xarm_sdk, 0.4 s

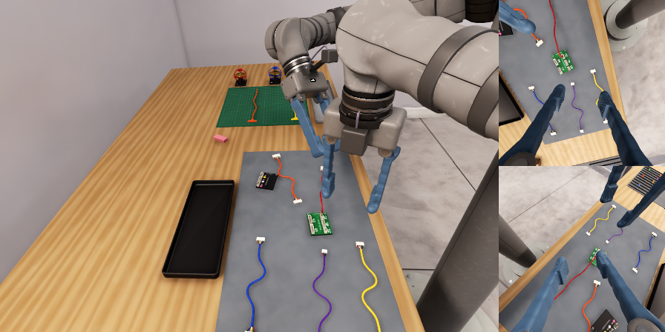R 470 -64 140, -17 68 -72, 83 49 26, 50. L 489 90 146, -2 -3 -100, -76 66 0, 60. Camera 684 427 501, -7 -79 -61, -98 15 -8
right.set_servo_cartesian([470.3, -64.0, 139.7, 159.9, -40.4, 133.7])
right.set_gripper_position(345)
left.set_servo_cartesian([488.9, 89.6, 146.5, -179.7, -1.7, -131.0])
left.set_gripper_position(412)

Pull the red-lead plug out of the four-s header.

right.set_servo_cartesian([485.9, -44.8, 106.0, 160.7, -53.7, 118.1])
left.set_servo_cartesian([505.9, 68.6, 120.2, -179.9, -1.9, -116.6])
